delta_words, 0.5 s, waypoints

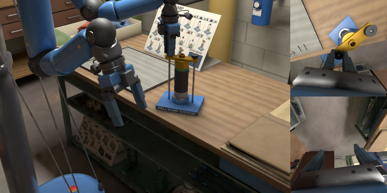R -50 506 817, 30 93 -21, 58 0 82, 94. L 87 549 1352, 0 100 0, 31 0 -95, 26. Base. Camera 794, -1 49 87, 100 2 0

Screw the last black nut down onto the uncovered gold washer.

R right 0 L up 1 ccw 8 open 15 B500500500
